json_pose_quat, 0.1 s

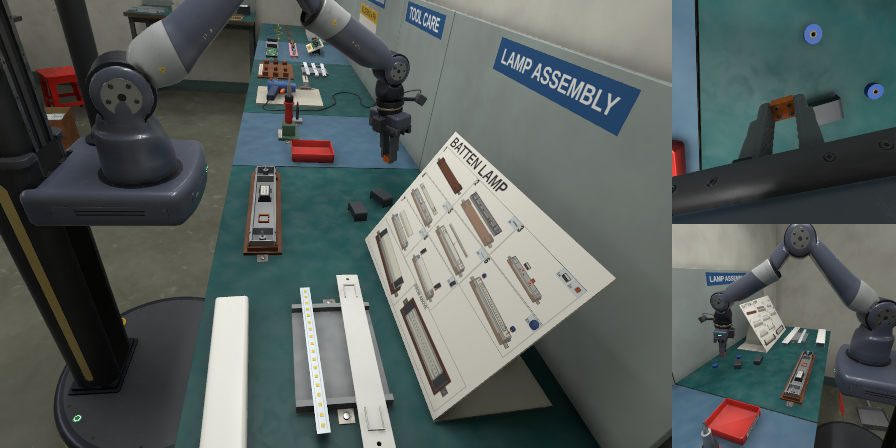R 642 141 105, 15 1 -99, 45 -89 6, 23. Base. Camera 348 -779 527, 15 81 -57, 99 -12 9
{"arm": {"position": [0.642, 0.141, 0.105], "rotation": [0.014, 0.969, 0.234, 0.074], "gripper": 0.023}, "base": [0.000, 0.000, 0.000]}

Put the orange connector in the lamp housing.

{"arm": {"position": [0.585, 0.113, 0.107], "rotation": [0.010, 0.978, 0.195, 0.070], "gripper": 0.000}}
